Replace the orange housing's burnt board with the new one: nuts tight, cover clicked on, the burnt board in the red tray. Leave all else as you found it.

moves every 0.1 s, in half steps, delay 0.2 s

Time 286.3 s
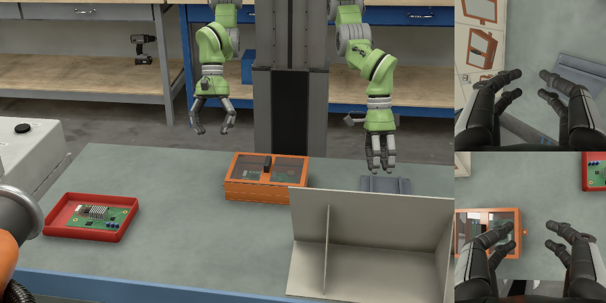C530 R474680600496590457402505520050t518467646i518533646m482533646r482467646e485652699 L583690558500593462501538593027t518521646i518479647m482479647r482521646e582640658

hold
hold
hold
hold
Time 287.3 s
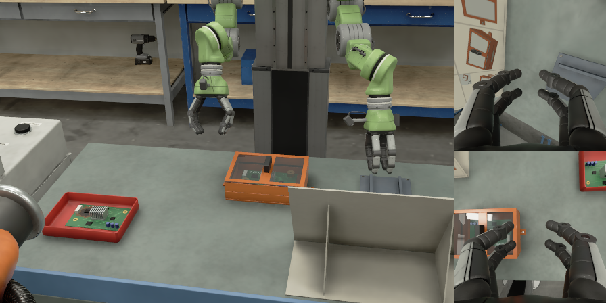C530 R474680600495590456402504520050t518467646i518533646m482533646r482467646e485652699 L583690558500593462501538593027t518521646i518479647m482479647r482521646e582640659

done
